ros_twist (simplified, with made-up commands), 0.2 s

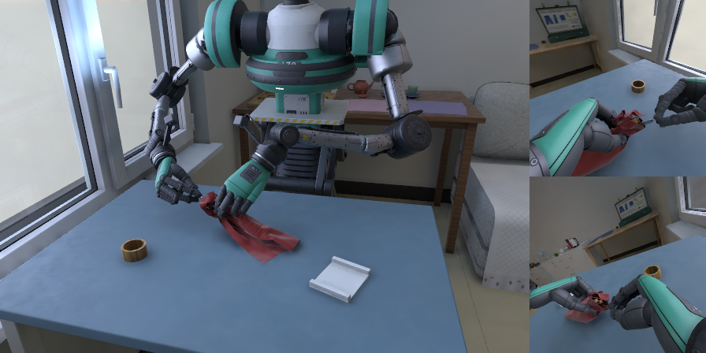R 420 -160 78, 10 88 -46, 99 -11 0, 0, tips 15 42 124, 24 50 125, 6 50 125, -10 41 62, -21 40 56. L 445 -77 60, -9 -48 -87, -99 17 1, 2, tips 14 -36 126, 25 -54 126, 7 -53 127, -10 -41 62, -22 -40 56. Base. Camera 1180 264 478, -88 -29 -39, -30 95 -3

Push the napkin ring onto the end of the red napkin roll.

right_twist: {linear: {x: 0.006, y: 0.021, z: -0.004}, angular: {x: 0.00, y: 0.00, z: 0.00}}
right_gripper: {position: 0.000}
right_thumb: {thumb_x: 0.000, thumb_y: 0.000, thumb_z: 0.000}
right_index: {index_x: 0.000, index_y: 0.000, index_z: 0.000}
right_middle: {middle_x: 0.000, middle_y: 0.000, middle_z: 0.000}
right_ring: {ring_x: 0.000, ring_y: 0.000, ring_z: -0.005}
right_little: {little_x: 0.000, little_y: 0.000, little_z: 0.000}
left_twist: {linear: {x: 0.000, y: 0.000, z: 0.000}, angular: {x: 0.00, y: 0.00, z: 0.00}}
left_gripper: {position: 0.000}
left_thumb: {thumb_x: 0.000, thumb_y: 0.000, thumb_z: 0.000}
left_index: {index_x: 0.000, index_y: 0.000, index_z: 0.000}
left_middle: {middle_x: 0.000, middle_y: 0.000, middle_z: 0.000}
left_ring: {ring_x: 0.000, ring_y: 0.000, ring_z: 0.000}
left_little: {little_x: 0.000, little_y: 0.000, little_z: 0.000}
cmd_vel: {linear: {x: 0.000, y: 0.000}, angular: {z: 0.00}}
